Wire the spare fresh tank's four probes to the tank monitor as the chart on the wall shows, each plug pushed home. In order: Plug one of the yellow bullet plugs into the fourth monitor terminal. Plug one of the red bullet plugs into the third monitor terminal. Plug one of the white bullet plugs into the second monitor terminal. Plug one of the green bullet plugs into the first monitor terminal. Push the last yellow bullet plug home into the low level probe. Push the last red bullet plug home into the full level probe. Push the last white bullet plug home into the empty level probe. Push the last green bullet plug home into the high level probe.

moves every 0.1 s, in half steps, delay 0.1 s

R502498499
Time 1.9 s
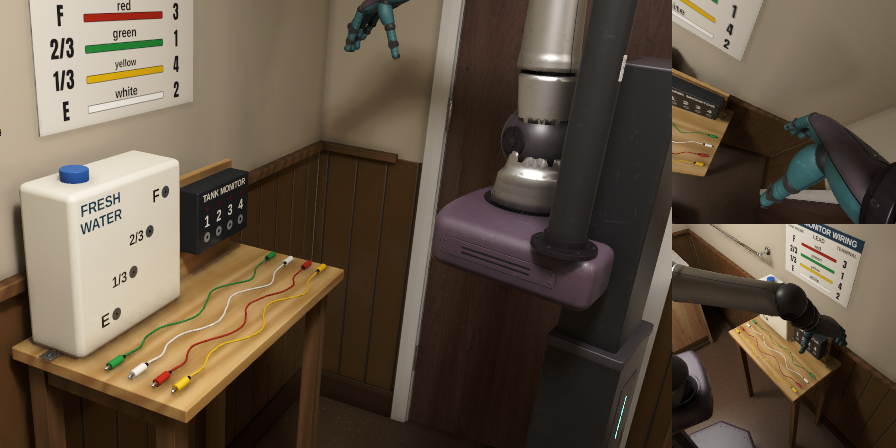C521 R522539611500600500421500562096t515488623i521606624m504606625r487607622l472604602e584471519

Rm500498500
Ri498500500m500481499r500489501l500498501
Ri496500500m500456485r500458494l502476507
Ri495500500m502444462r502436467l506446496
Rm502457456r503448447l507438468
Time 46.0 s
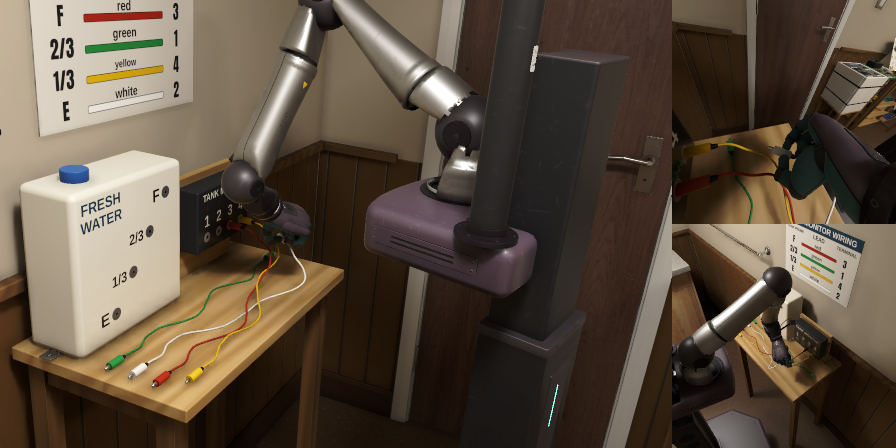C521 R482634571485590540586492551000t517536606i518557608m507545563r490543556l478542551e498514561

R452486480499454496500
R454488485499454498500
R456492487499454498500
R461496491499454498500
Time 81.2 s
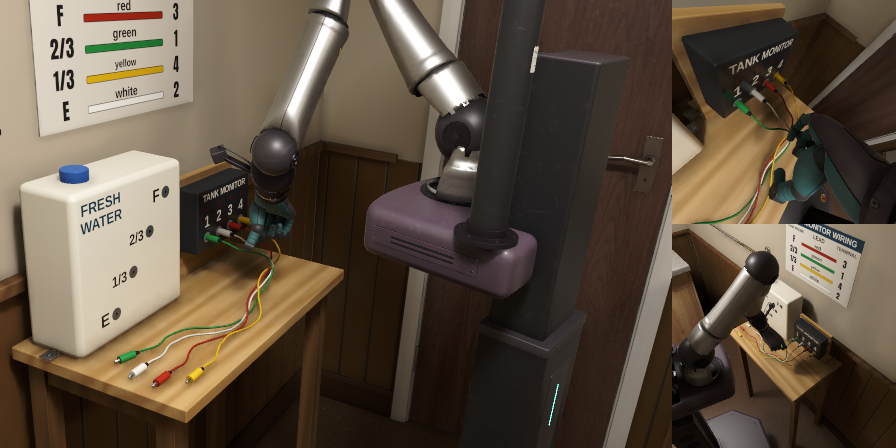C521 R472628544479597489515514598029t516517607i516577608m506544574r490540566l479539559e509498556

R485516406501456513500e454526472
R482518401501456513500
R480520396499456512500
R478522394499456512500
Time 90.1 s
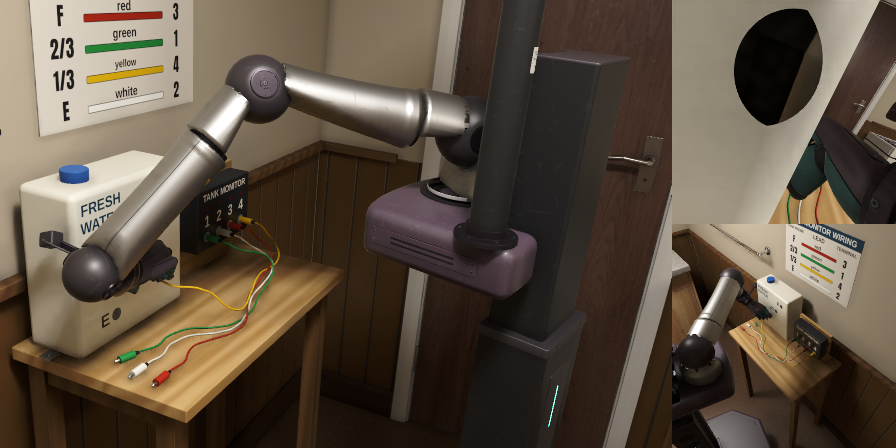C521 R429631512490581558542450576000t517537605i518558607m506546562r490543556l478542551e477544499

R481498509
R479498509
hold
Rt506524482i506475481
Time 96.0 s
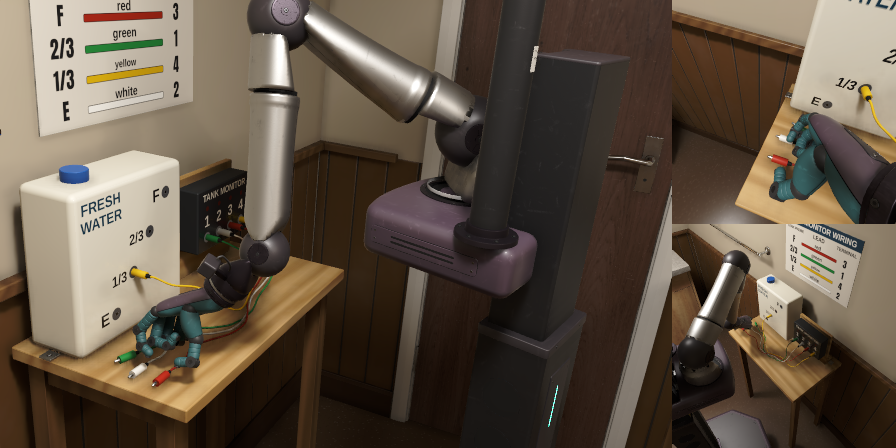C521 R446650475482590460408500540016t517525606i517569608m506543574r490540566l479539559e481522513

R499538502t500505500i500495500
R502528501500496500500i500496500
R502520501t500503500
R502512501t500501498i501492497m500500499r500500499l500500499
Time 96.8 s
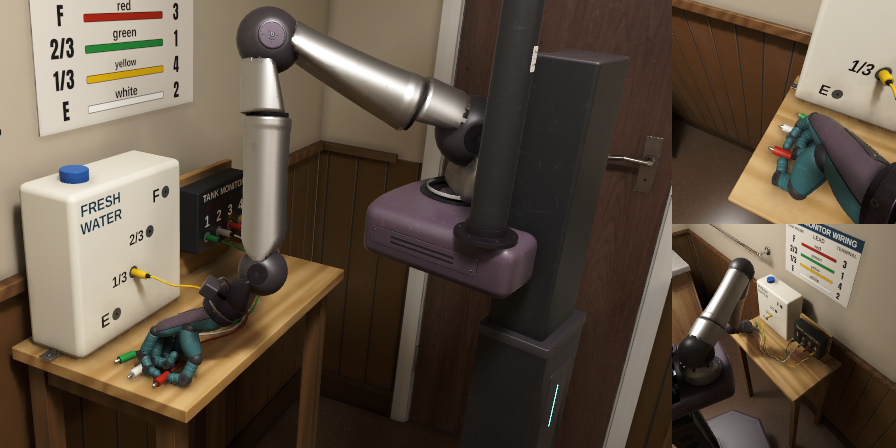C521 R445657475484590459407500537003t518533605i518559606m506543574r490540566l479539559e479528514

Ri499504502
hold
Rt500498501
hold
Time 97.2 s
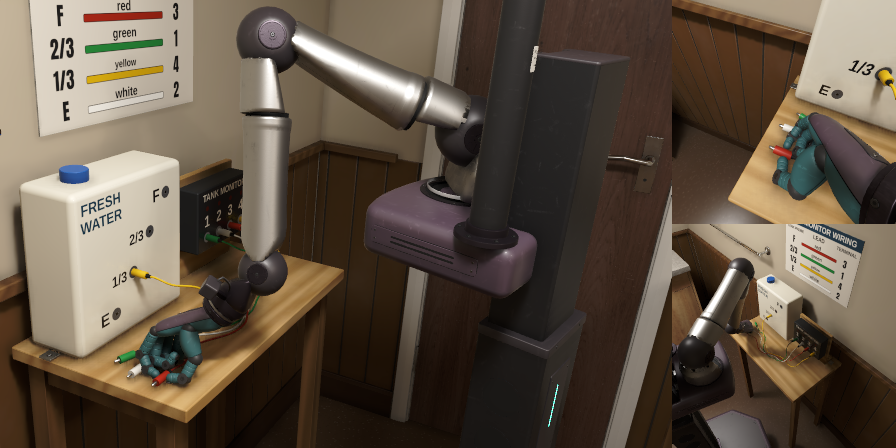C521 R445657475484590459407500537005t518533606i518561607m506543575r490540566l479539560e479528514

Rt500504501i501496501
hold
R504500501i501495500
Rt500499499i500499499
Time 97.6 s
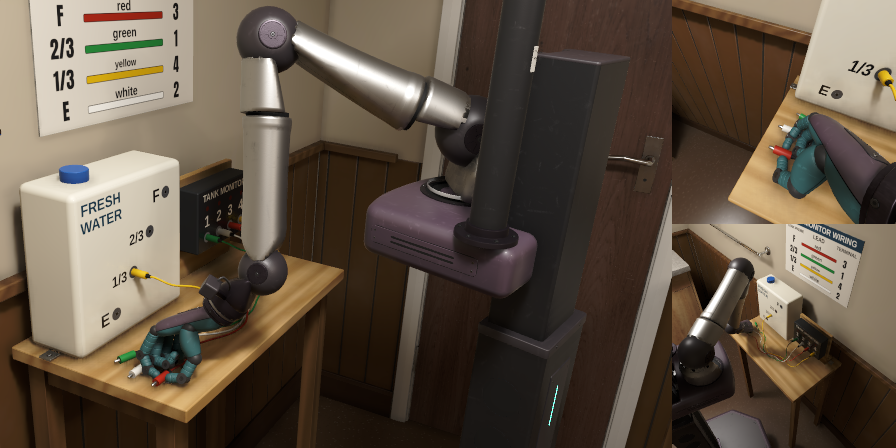C521 R445657475484590459407500537002t518535607i519559609m506543574r490540566l479539560e479528514

R502496501500502500500t501511493i502488492m500500498r500500498l500500498
R503482503500512500500t502521486i504480485m500500497r500500497l501500497
R504464507500524500500t503523485i505479484m500500497
R506446514500536500500t502518489i503483488m500500497r500500497l501501497
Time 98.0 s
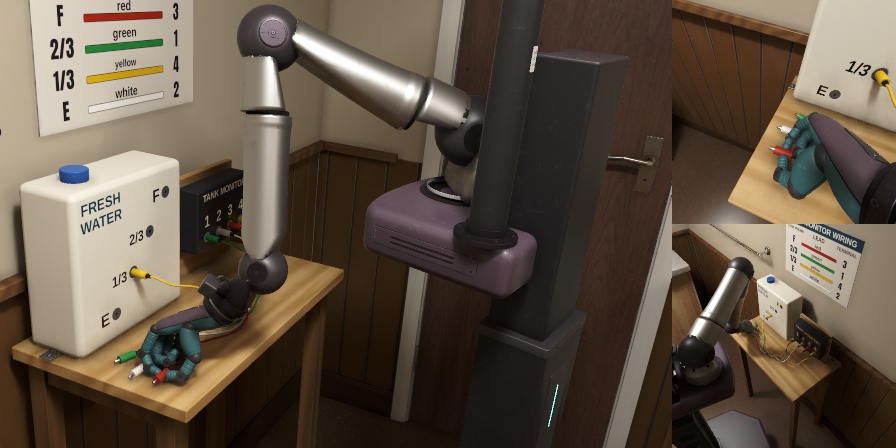C521 R445655475481590460410500543000t518536605i519558607m506544572r490540564l479539557e480526513

R509436521501544498500t502514492i503485491m500500497r500500497
R512428532502548499500t501511494i502488493m500500497l500500498
R513426541502548499500t501513493i502486492m500500497r500500497l500500498e544426477
R515424548501548498500t502516491i502483490m500500497l500500498
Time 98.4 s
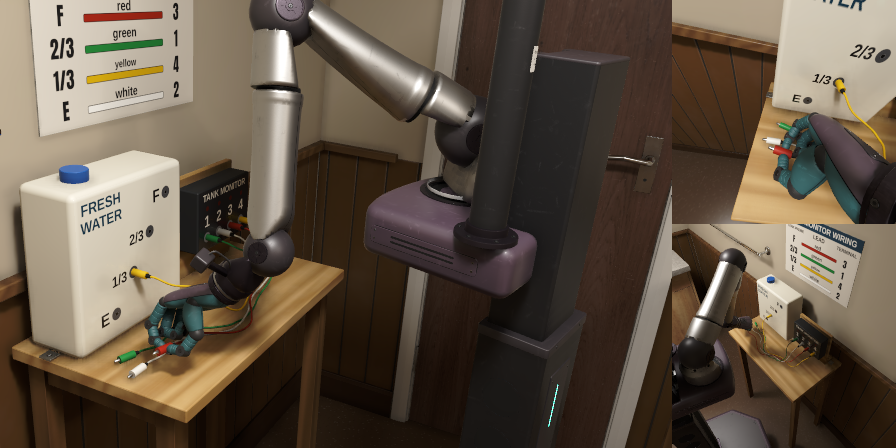C521 R446645479473590466422501562000t518536606i522558607m506544569r490540561l479540555e484518510

R514422554501548498500t503519488i500482488m500500497r500500497l500501498
R514420560501548496500t504521486i502479486m500500497r500501497l500501498
R515420565501548496500t505524483i505478483m500500497l500501498
R516420569501548498500t505526481i506476481m500501498
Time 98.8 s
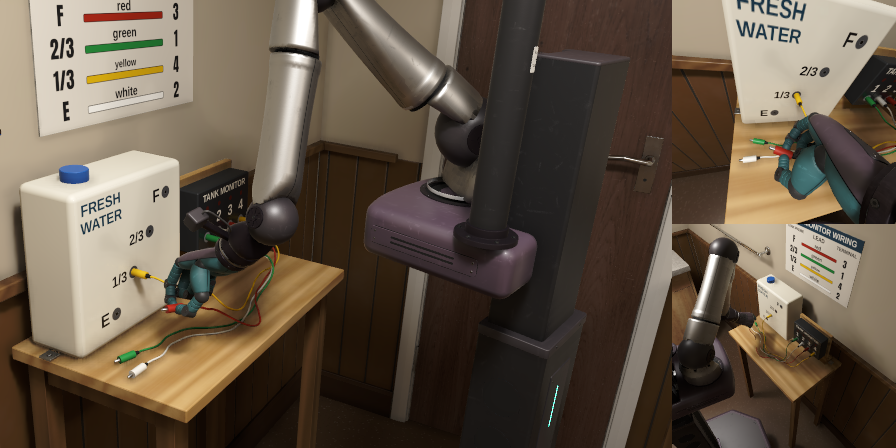C521 R448632489466591475443501582000t517536606i519557607m506544565r490541558l479541552e492505509

R515422571501548498500m500501498r499501499l500501499
R514422575502548499500m500501499
R512426574501548496500r499501499
R513430572501548496500
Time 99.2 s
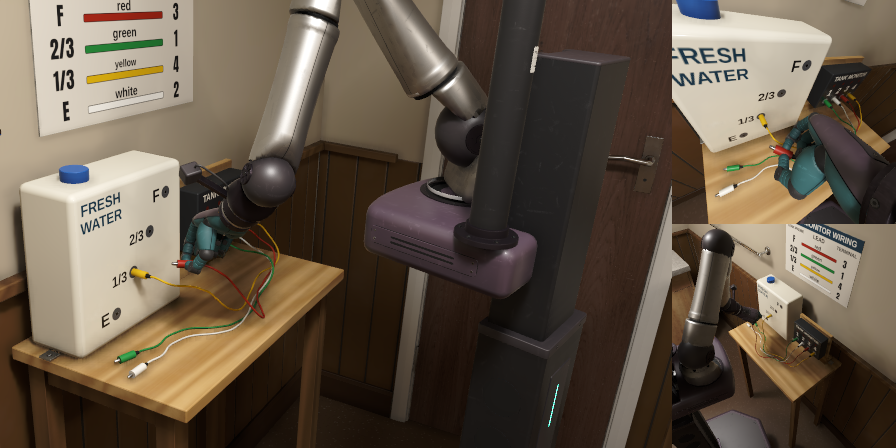C521 R450617503461591487471501596000t517537605i518557607m506545563r490542556l478542551e504491514

R511434572501548498500
R508438567501548498500
R505444564501548498500t505523483i506477483r500501499
R502452559501548496500t504520487i505480486m500501499l500500499
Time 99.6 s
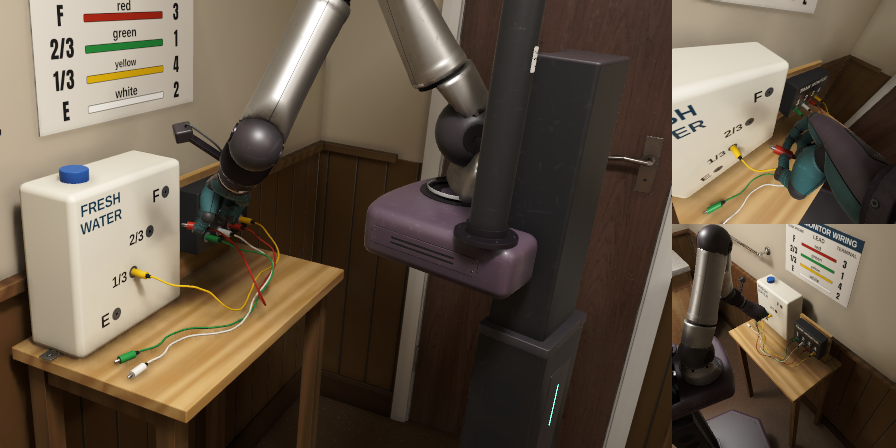C521 R451606516460592498500502600000t518537605i518557607m506545563r490542556l478542551e512486519

R499460554501548496500t503516490i504484489m500501498l500501499
R495470546502548499500t502512493i503487492r500501499
R491478539502546499500t501511494i502488493
R487488530502544499500m500500501
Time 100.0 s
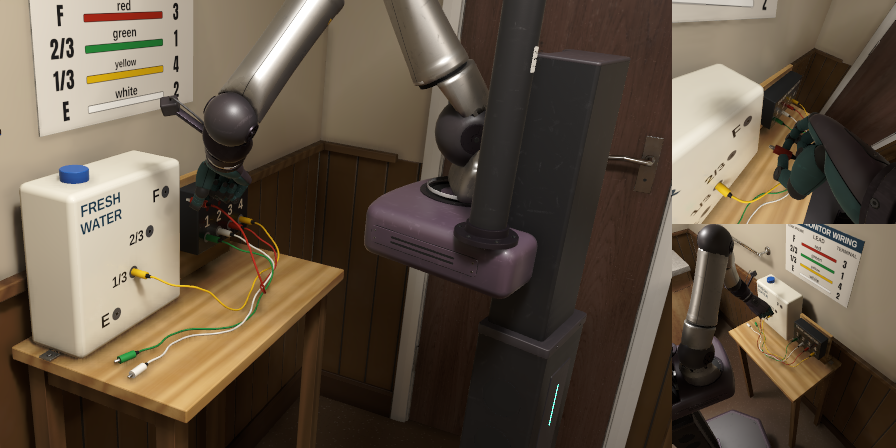C521 R450600524463592510528501596001t518536606i520557608m506546561r490543555l478543550e512486521

R486494521501536498500
R490498512501524498500t503513493m500499501r500500501l501499501
hold
hold
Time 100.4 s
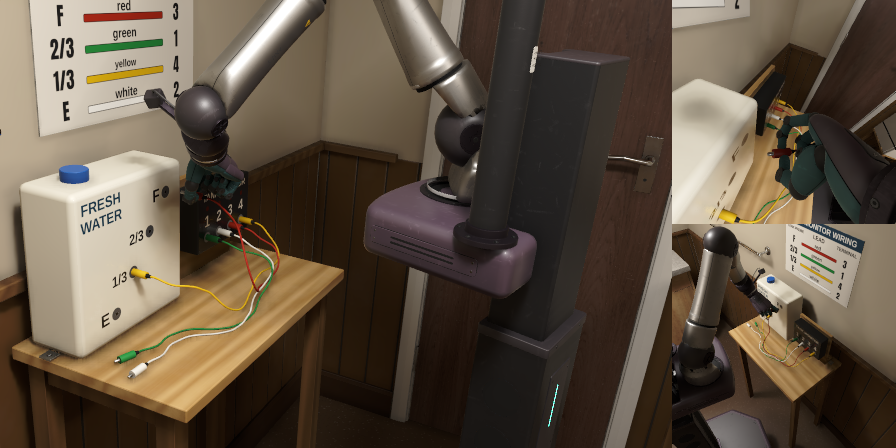C521 R448600527466593516544500590000t516536606i527555607m506545562r490543556l478542551e508489522

Rt506513493i495489493
hold
hold
Ri502489494
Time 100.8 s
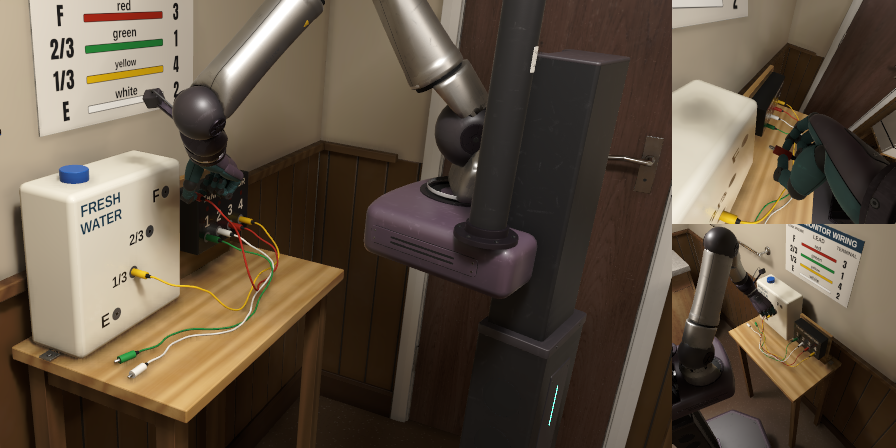C521 R448600527466593517544500590000t520535606i518557608m506545562r490543556l478542551e508489522

hold
hold
hold
hold
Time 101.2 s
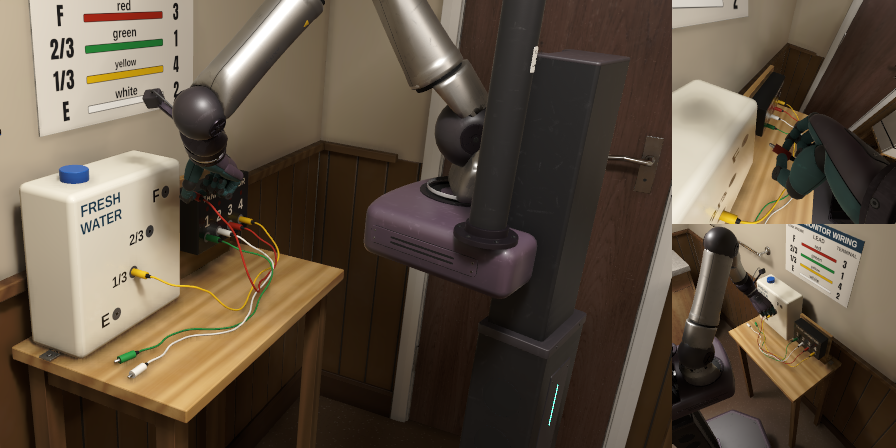C521 R448600527466593517544500590000t520536606i518557608m506545562r490543556l478542551e508489522

R490500507497496497500
R478502512495492495500
R466504517494490490500
R465506519494490490500t501512493i503488492
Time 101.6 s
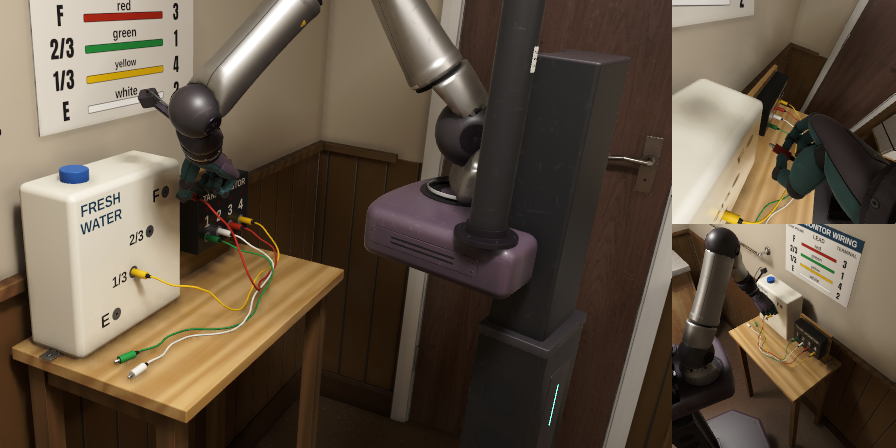C521 R445600529468594514541500591000t520536606i518557608m506545562r490543556l478542551e507489523

R468504516496492493500
R476502512
R481498509
R483498510
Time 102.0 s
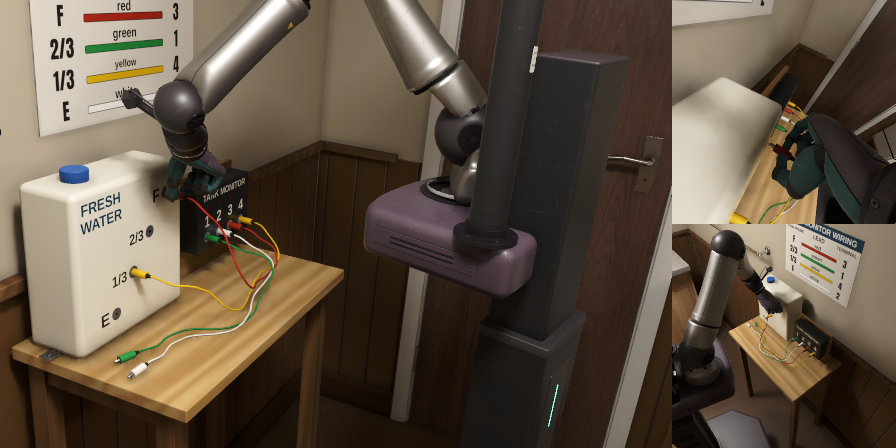C521 R440601531472595511537501593000t520536605i518557608m506545562r490543556l478542551e504491525

R490498507
R494498507t501514493i503487492
Rt502516491i504485490
Rt502519489i504482488
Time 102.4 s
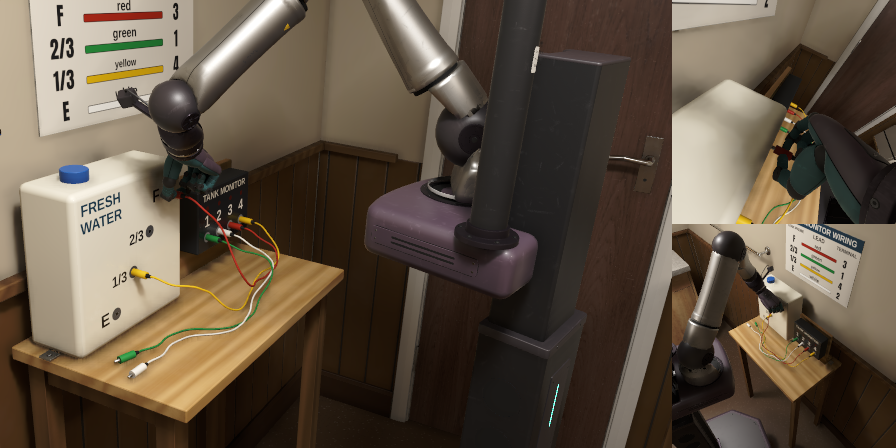C521 R438601531472595511537500593000t519536605i518557608m506545562r490543556l478542551e503492525

Rt503522486i505480485
Rt504525483i506477482
R490498506t504526481i506476480
R483498508t504527481i506475480
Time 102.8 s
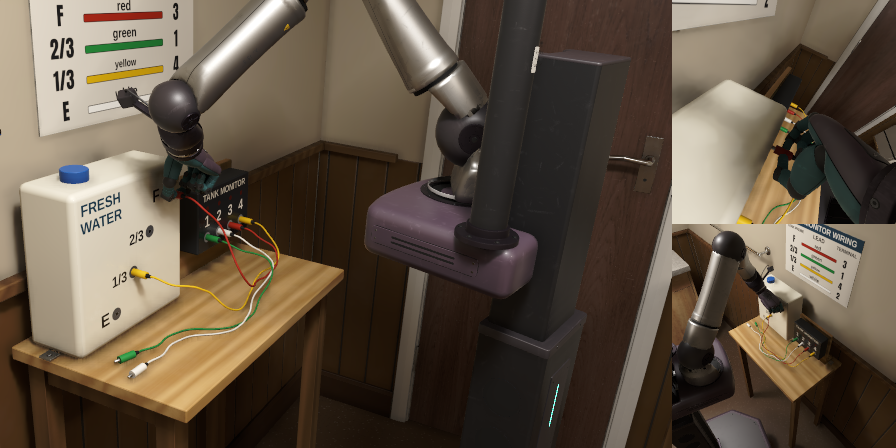C521 R438601532472595511537500593000t519536605i518557608m506545562r490543556l478542551e503492525

R479496509
R477496508
R477496508
hold
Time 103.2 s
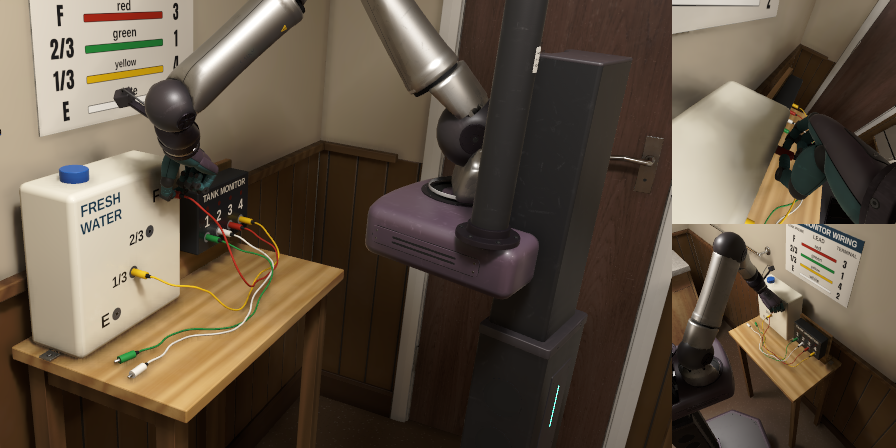C521 R436601532472595511538500593000t516537605i518558608m506545562r490543556l478542551e502494526

hold
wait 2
R495498503t502515492i503485491
R499498502t501500500i500499500
R500496500t500498500i500502500
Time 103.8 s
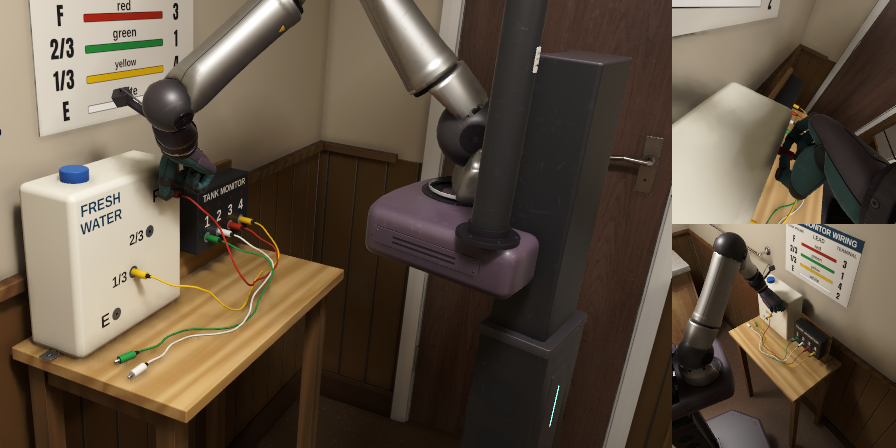C521 R436601532472595511538500593000t516537605i518558608m506545562r490543556l478542551e502493526

R500494500t500495502i499503500
R504484501t500493501i499505499m500499503r500499502l500499501
R513472498t501493501i499505499m500499506r500500504l500499503
R534468489t501497499m500500507r500499504l500499503
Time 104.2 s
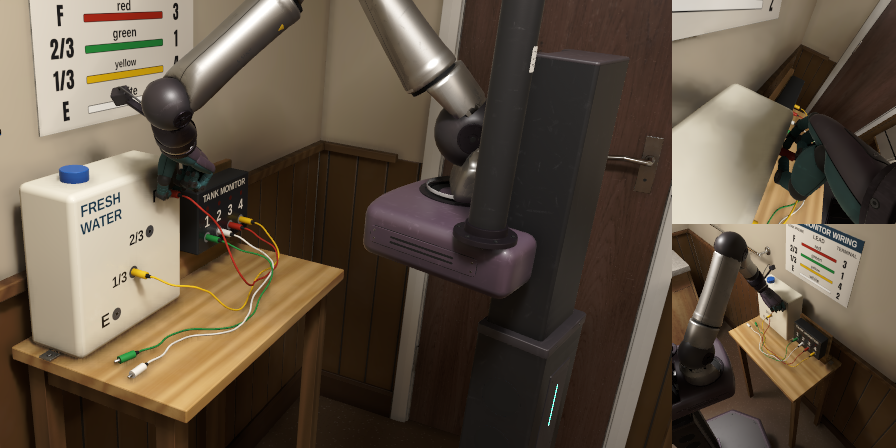C521 R436600532471595511537501593007t516531607i518563608m506544564r490542557l478541552e504492526

R557472477t501500500i500501500m500500506r500497504l501498506
R575482469i500499500m500500506r500497504
R578488466r500498504l500500503
R559492475m500500503r500500502l500500502
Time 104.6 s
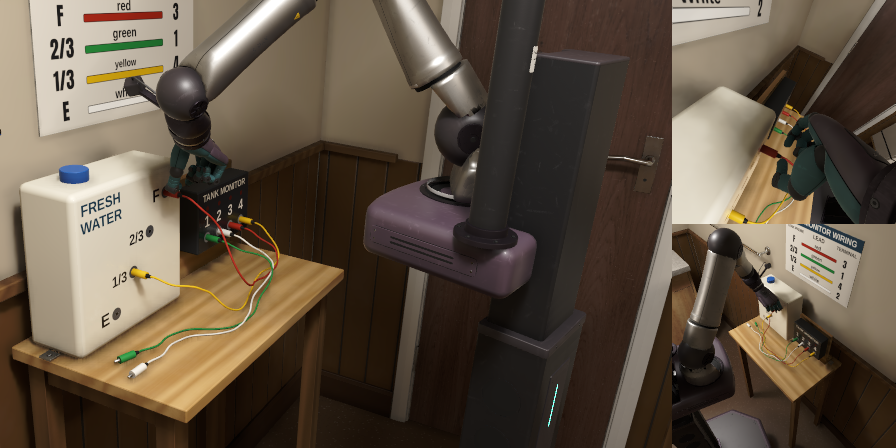C521 R443596529471595511537501593010t517530606i517565608m506544571r490540562l479539557e509488525

Rr500500502l500500502
Rm500500501
Rr500500502
Rr500501501
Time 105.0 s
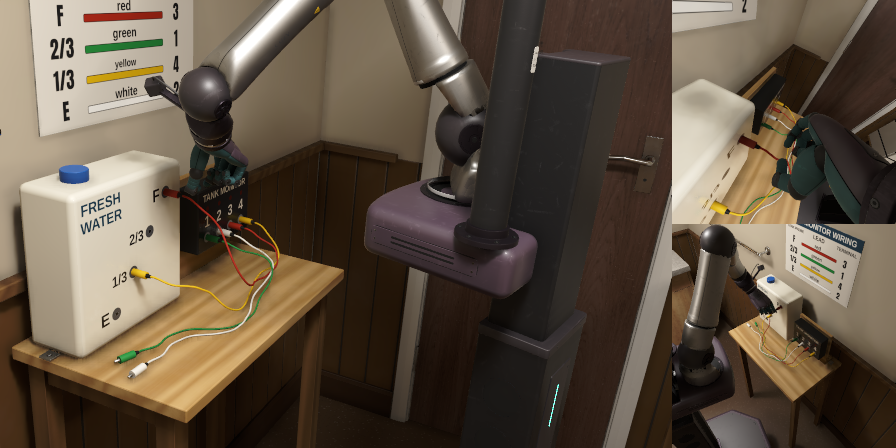C521 R450595526471595511537501593009t517530607i518564608m506544574r490539565l478539560e513485524

R504500501500498500500t500494500i499506500
R507500496499488502500t498487501i498513500
R512502489499476502500
R515508477499464504500t498492500
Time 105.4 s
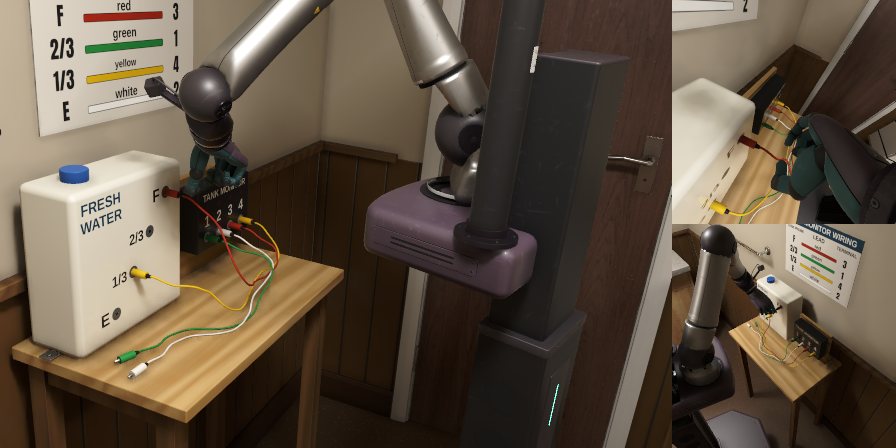C521 R450595526471595510534501594022t516522607i516573608m506544574r490540566l478539560e514484524

R516516467499456504500t500497499
R513528456498452506500
R508538448498452506500
R504550441498452506500e482510476
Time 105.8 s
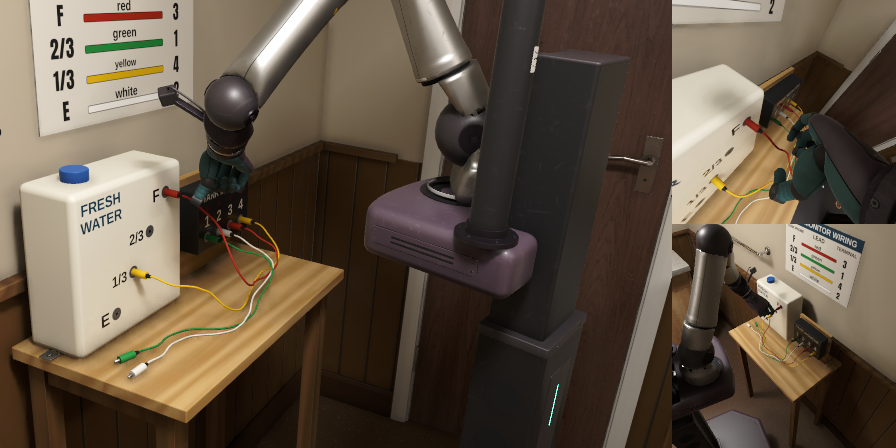C521 R452598521468595503513502599029t516517607i516577608m506544574r490540566l478539560e516483523

R498558433496452505500
R493566431497450503500
R487570428496450505500
R481576428498452506500
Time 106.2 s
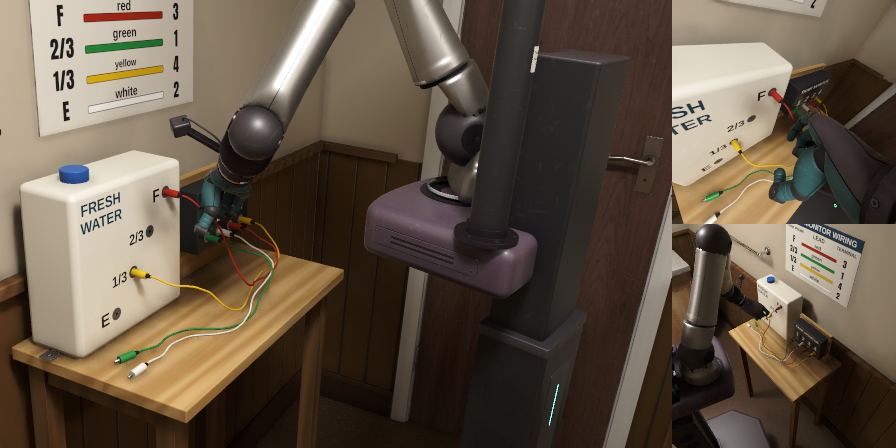C521 R451609508466593490480503598029t516517607i516577608m506544574r490540566l478539560e510487518

R477578427498452506500
R472580430498452506500
R469580433498452506500
R468580437496452505500
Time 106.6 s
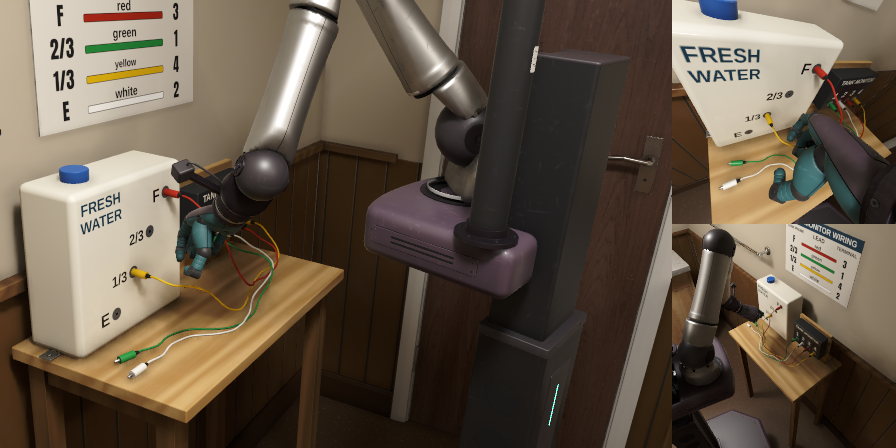C521 R447622495468592480453503588029t516517607i516577608m506544574r490540566l478539560e498497513

R464578442496450505500
R465574448498450506500
R465568457498452506500
R469562464498452506500
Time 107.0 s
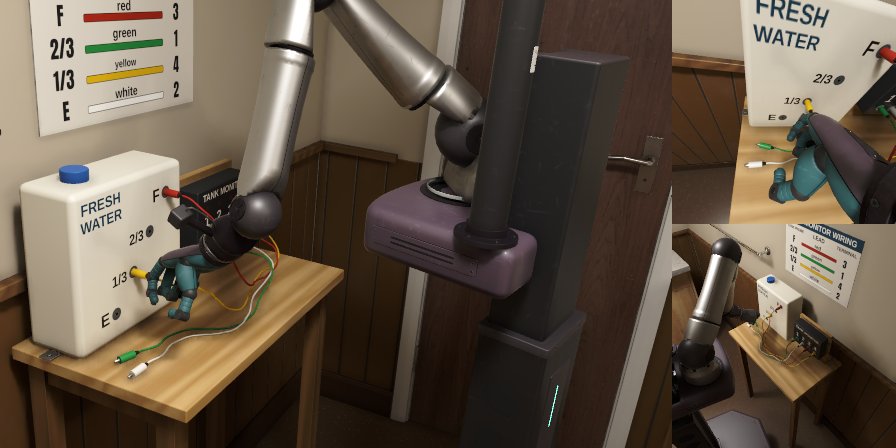C521 R441636485473591470429502571029t516517607i516577608m506544574r490540566l478539560e489509512

R472556473498452506500
R480546484498456506500
R484536489496462505500
R493520496497474503500
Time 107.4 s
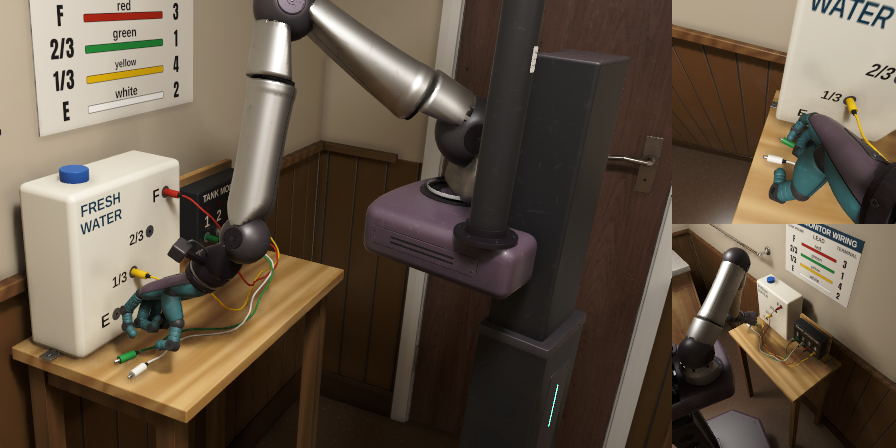C521 R437646479480591463413501549029t516517607i516577608m506544574r490540566l478539560e483519517

hold
R502500501499496502500
hold
hold
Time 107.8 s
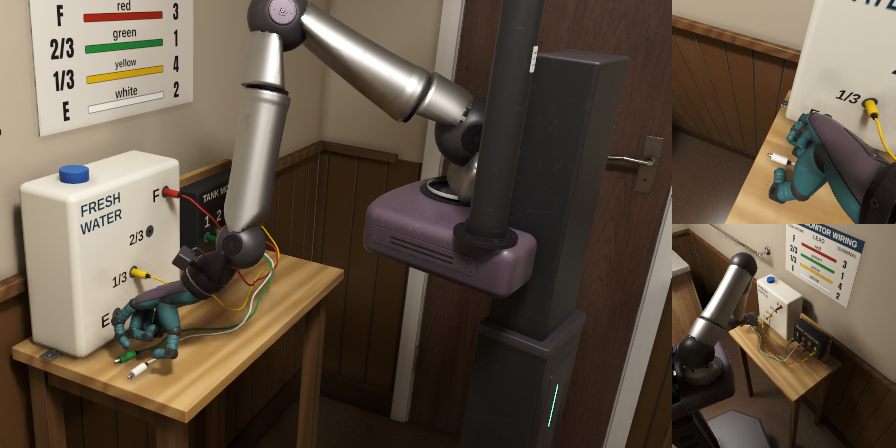C521 R436648479482590460409500541029t516517607i516577608m506544574r490540566l478539560e482520519

R499514502t501505500i501494500
R500532500t502512500i502488500
R500542500500498500500i502488500
R500538500t501509500
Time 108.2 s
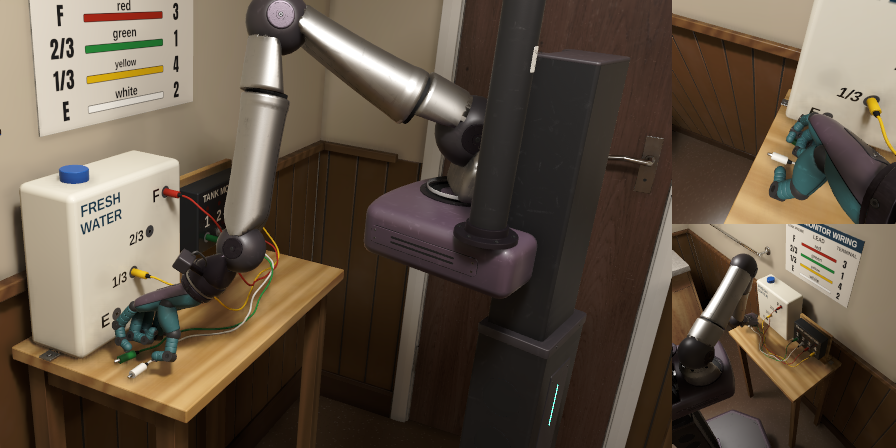C521 R436651479482590460409500541018t517524607i517569608m506544574r490540566l478539560e480525519

R499528502i500495500
R502520501
R502512501t499496499i500496499
Rt500507496i502487494m500500498r500500498l501500498
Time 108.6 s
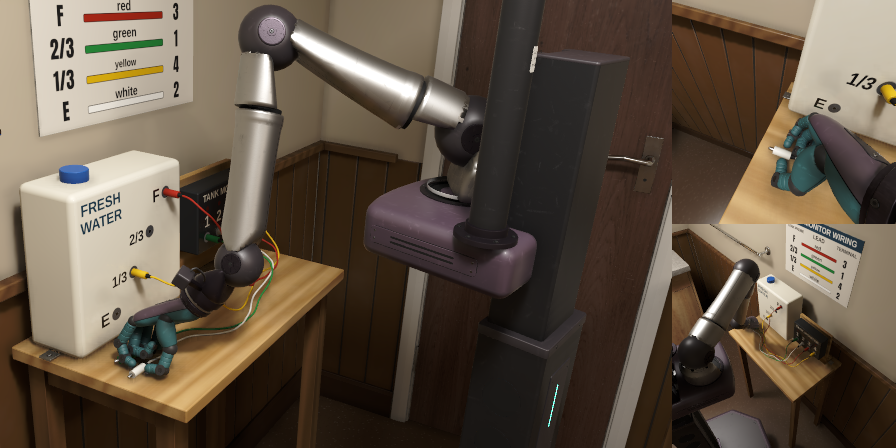C521 R435656479482590460409500540008t518530607i518563608m506543574r490540566l478539560e478529520

R502504501t502518490i504480487m500500497r500500497l501500497
Rt503522489i504481487m500500497r500500497
Rt500500502i499507503m500500502r500500502l500500501
Ri498508504r500500502
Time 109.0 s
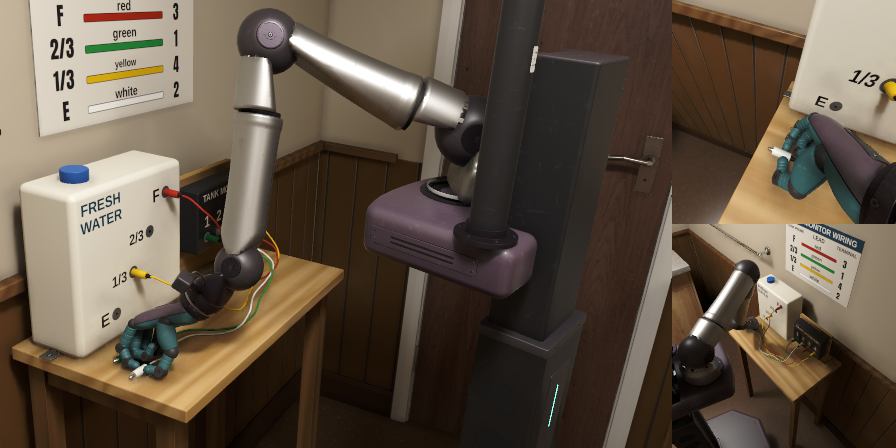C521 R435657479482590460409500540002t518533605i519556605m506543571r490540563l479539557e478529520

Rt500498502i498509504m500500502
Rm500500501r500500501l500500501
Rt500498501i499503501
Rt499504500i500496500
